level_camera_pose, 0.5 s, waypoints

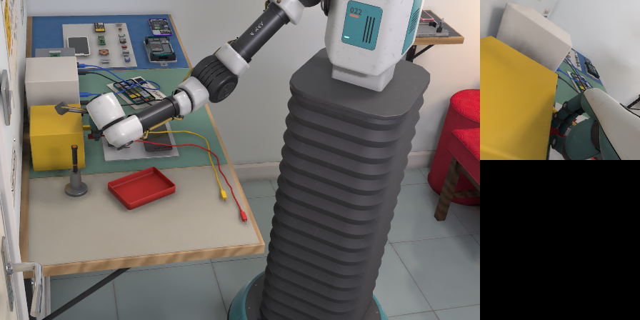R -304 962 1518, -13 96 24, -10 -26 96, 5, tips 15 36 124, 24 56 125, 6 55 124, -10 42 56, -22 42 51. Base. Camera 1020, 5 56 83, 100 -8 0
R424740629487596524490474596005t500500500i500500500m500500500r500500500l500500500 B500500500

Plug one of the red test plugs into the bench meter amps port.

R422740629487596524490474596000t502522491i498488495m499491496l501499501
